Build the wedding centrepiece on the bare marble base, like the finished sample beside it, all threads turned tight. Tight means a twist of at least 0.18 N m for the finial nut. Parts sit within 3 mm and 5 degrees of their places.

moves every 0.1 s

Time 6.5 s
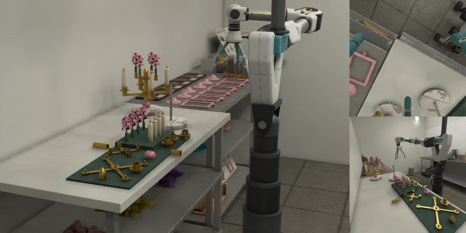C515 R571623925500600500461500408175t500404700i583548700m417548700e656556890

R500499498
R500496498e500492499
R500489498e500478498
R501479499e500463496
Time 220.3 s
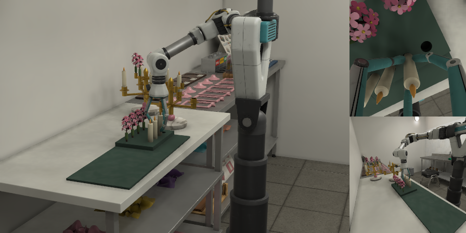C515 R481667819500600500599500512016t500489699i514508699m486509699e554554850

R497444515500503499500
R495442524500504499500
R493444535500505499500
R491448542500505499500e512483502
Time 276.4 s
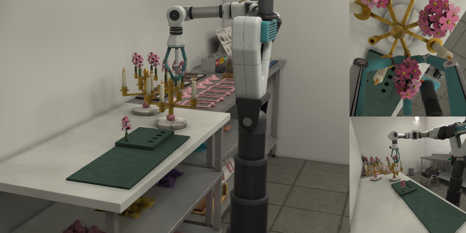C515 R499622865500600499590499457009t500488699i509506699m490505699e588542853

R500513498
R500508498
hold
hold
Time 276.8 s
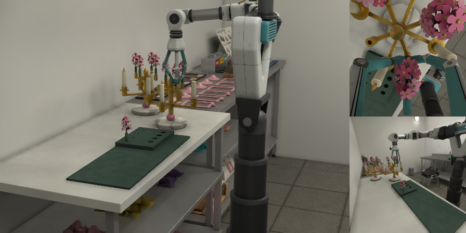C515 R499625865500600499590499457009t500488699i509506699m490505699e587543853

hold
Rt500502500i498498499m503499499
Rt500501500i499499500m501500500
Rt500499500i500501500m499500500
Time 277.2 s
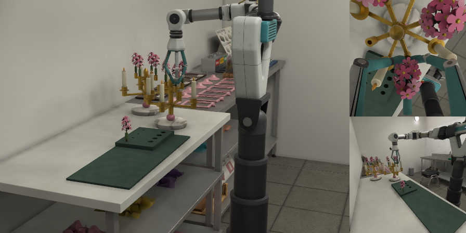C515 R499625865500600499590500457010t500488699i510506699m490505699e587543853

Rt500499500i501501500m499501500
Rt500498500i502501500m498501500
Rt500497500i502501500m498501500
Rt500494500i506503500m494503500
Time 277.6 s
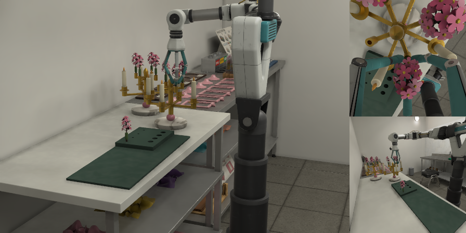C515 R499625865500600499590500457016t500484699i512507699m488506699e587543853

Rt500489500i511506500m490506500
Rt500485500i514508500m487509500
Rt500487500i513507500m488508500
Rm492505500
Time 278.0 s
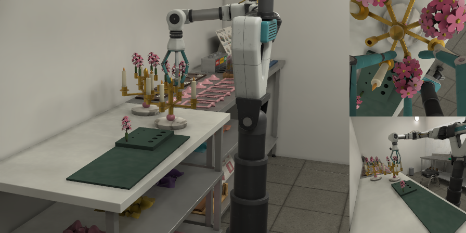C515 R499625865500600499590500457052t500467699i528516699m473516699e587543853

hold
R501497498
R501489498
R501478498
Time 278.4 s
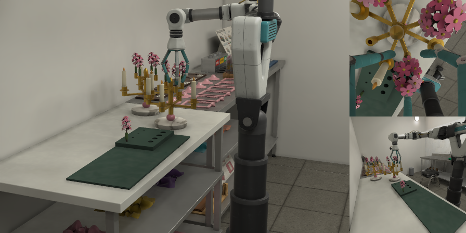C515 R499624865500600499590500457055t500466699i530517699m470517699e587543853

R500467498
R500462498501500500500
R500464499
R500470498
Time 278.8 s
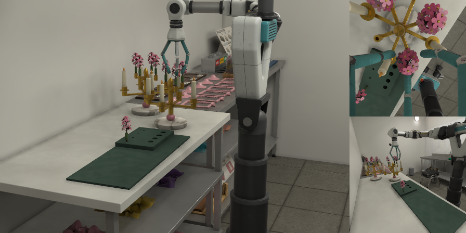C515 R499613865500600500590500457055t500466699i530517699m470517699e588541853

R500480498
hold
hold
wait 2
R501499501t500504500i496498500m504498500
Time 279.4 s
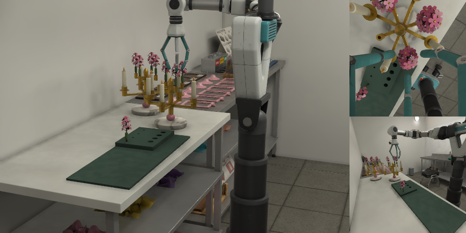C515 R499609865500600500590500457055t500466699i530517699m470517699e587540853

R501500504
Rt500504500i496498500m504498500
Rt500501500m501499500
R500499498t500501500m501499500
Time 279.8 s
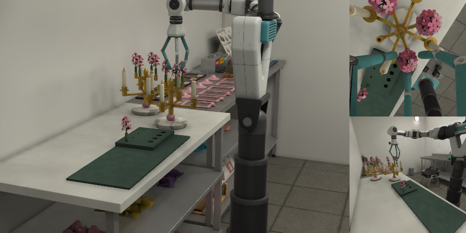C515 R499610866500600500590500457046t500471699i526515699m475515699e587540853

R500498495t500501500i499499500m501499500
R501498494i499499500
R501498495
R501498495
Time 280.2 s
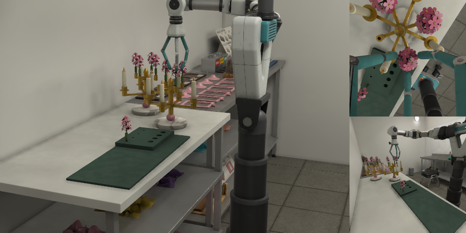C515 R499610865500600500590500457043t500472699i524514699m476514699e587540853

hold
R501499495
hold
R501499496
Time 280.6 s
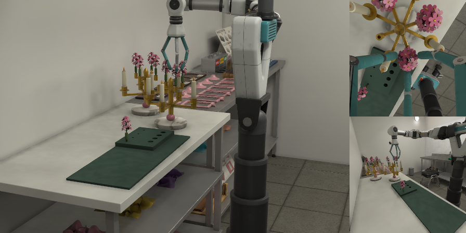C515 R499610864500600500590500457043t500472699i524514699m476514699e588540853

hold
R500498499
R500498500
hold
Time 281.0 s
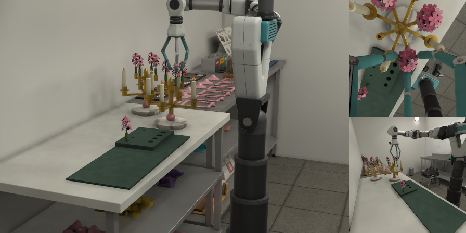C515 R499609864500600500590500457043t500472699i524514699m476514699e587540853

hold
R501499499
hold
hold
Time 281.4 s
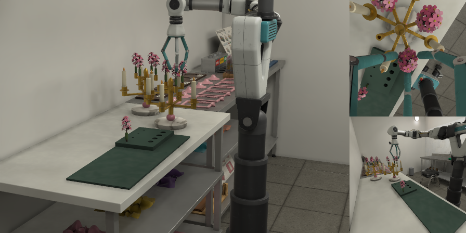C515 R499610865500600500590500457043t500472699i524514699m476514699e587540853

hold
hold
hold
hold
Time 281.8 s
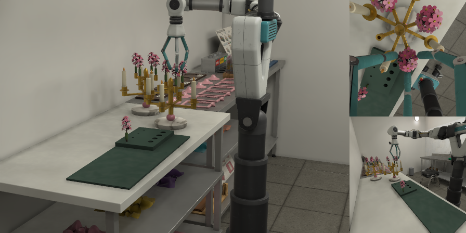C515 R499610865500600500590500457043t500472699i524514699m476514699e587540853

Rt500498500i502501500m498501500
Rt500494500i506503500m495503500
Ri505503500
hold
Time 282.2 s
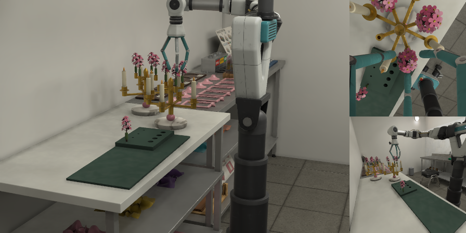C515 R499610865500600500590500457054t500466699i529516699m471516699e587540853

hold
hold
hold
R499498497t500503500i497498500m503498500
R498498496500499500500t500504500i496498500m504498500
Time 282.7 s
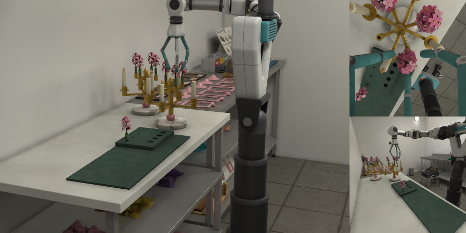C515 R499610865500600500590500457055t500466699i529517699m471517699e587540853

R498498496500495500500t500504500i496498500
R499498497500491500500t500501500i498499500
R500499498500492500500t500501500i499499500m501499500
Ri499499500
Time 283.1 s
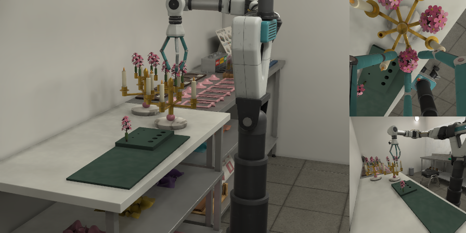C515 R498609864500600500593500462046t500470699i525514699m474515699e587540853

R502499500t500501500m501499500
R503498501t500501500
R503498501i498500500m501500500
R503498501i500501500
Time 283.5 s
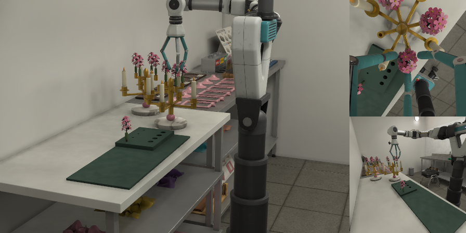C515 R499609865500600500594500465043t500471699i524514699m476514699e587540853

hold
R502499500i501500500
hold
R502499500
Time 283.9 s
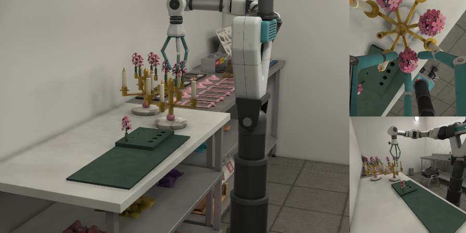C515 R499610865500600500594500465044t500471699i524514699m476514699e588540853

hold
R501498499
R500498497
R499498496
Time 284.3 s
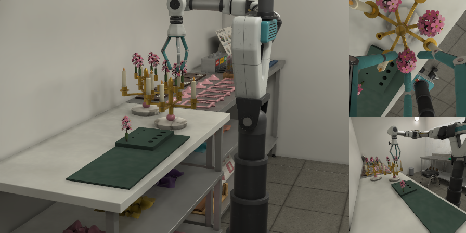C515 R500610866500600500594500465044t500471699i524514699m476514699e588540853

hold
hold
hold
hold
Rt500494500i505503500m494503500
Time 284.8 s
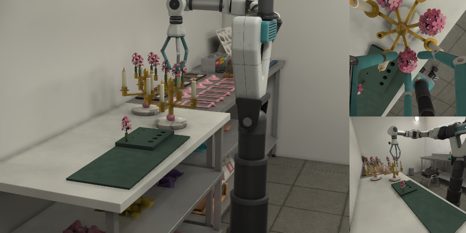C515 R499609865500600500594500465044t500471699i525514699m476514699e587540853

hold
hold
hold
hold
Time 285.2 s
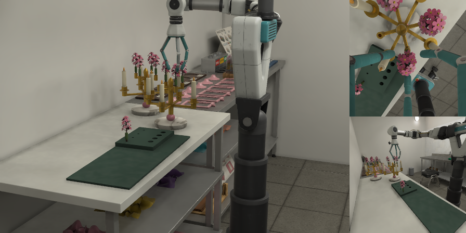C515 R499609865500600500594500465056t500465699i529517699m470517699e587540853

hold
hold
R500499495t500504500i496498500m504498500
R500499492500497500500e500498500
R499499492500486500500t500504500i496498500m504498500e500498500
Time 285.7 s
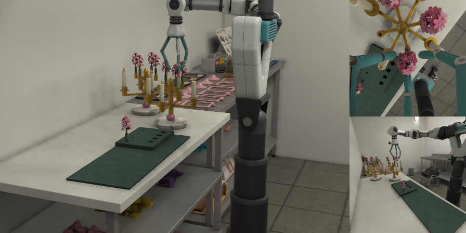C515 R499610864500600500594500467048t500469699i526515699m473515699e587540853

R500498494500472500500t500501500i499499500m501499500e500499500
R500499497500462500500t500501500i499499500m501499500e501501500
R501499499500460500500i499499500
R501498500500471501500t500501500m501499500
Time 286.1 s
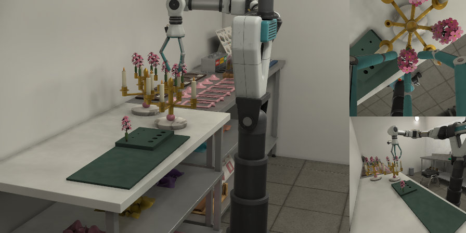C515 R499610863500600500600500506045t500470699i524514699m475514699e587540853

R501498502500484501500t500501500m501500500
R501498502i499499500m501500500
R501499502i500501500
R501499501i501501500
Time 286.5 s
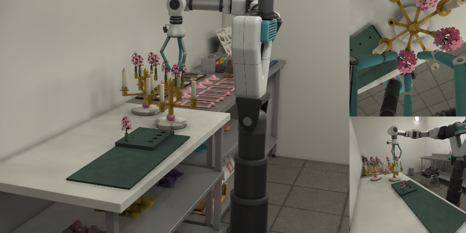C515 R499610865500600500599500515044t500471699i524514699m476514699e588540853

R501499501
R502498501
R502498501
R501498501i499499500m501499500
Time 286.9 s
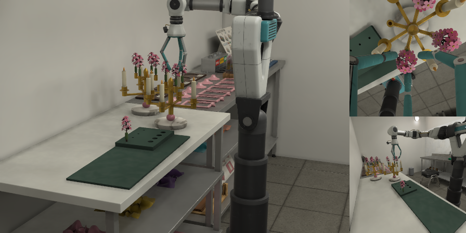C515 R499610865500600500599500515044t500471699i525514699m476514699e588540853

Rt500501500
R500499498i500500501m499500500
R500499496i501500500
hold
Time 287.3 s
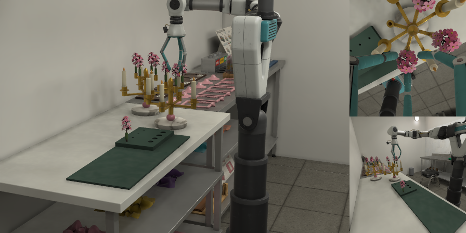C515 R499610865500600500599500515044t500472699i525514700m475514699e588540853

hold
hold
hold
R501498498
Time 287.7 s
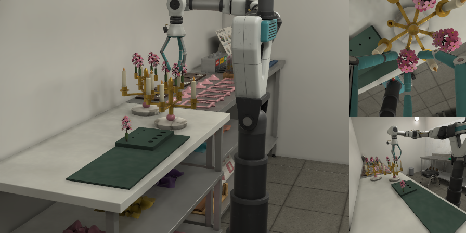C515 R499610865500600500599500515044t500472699i525514699m475514699e588540853

hold
hold
Rt500495500i504503500m496502500
Rt500494500i505503500m495503500
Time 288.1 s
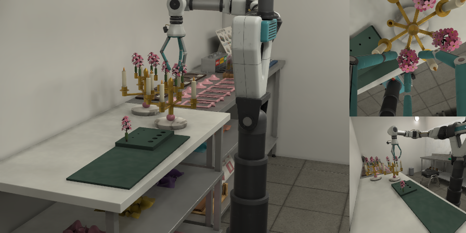C515 R499609865500600500599500515050t500469699i527516699m473515699e588540853

hold
Rt500498500
hold
hold
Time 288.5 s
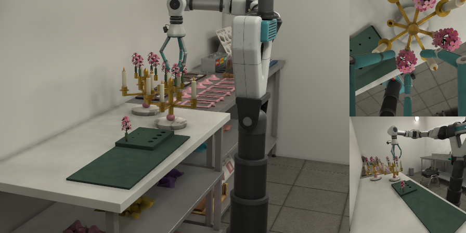C515 R499609865500600500599500515056t500466699i530517699m470517699e588540853

hold
R500499496t500503500i497498500m503499500
R499499495500501500500t500504500i496498500m504498500
R499498495500509500500t500504500i496498500
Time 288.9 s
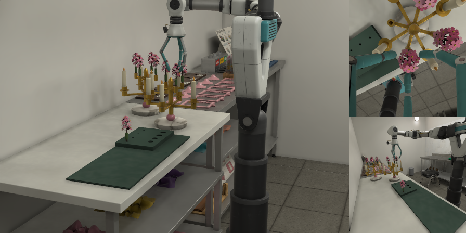C515 R499610865500600500599500515050t500468699i527515699m473516699e588540853

R499498497500516500500t500501500i498499500
R500498498500515500500t500501500i498499500m501499500
hold
R502499499t500501500m501499500
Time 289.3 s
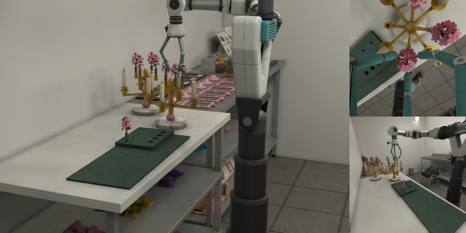C515 R499609864500600499600500500045t500470699i524514699m475514699e587540853

R503499500t500501500
Ri498499500m501500500
R502498500m501500500
R502498500i501501500
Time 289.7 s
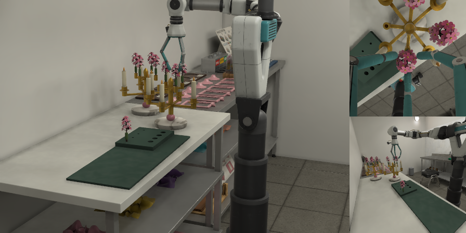C515 R499610865500600499600500499043t500471699i523513699m476514699e588540853

Ri502501500
hold
R501498499
R501498499
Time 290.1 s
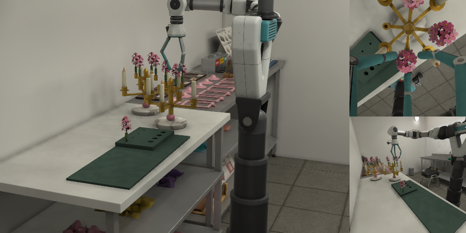C515 R500609865500600500600500499044t500471699i525514699m476514699e588540853

hold
R500499498
R499499497
hold
hold
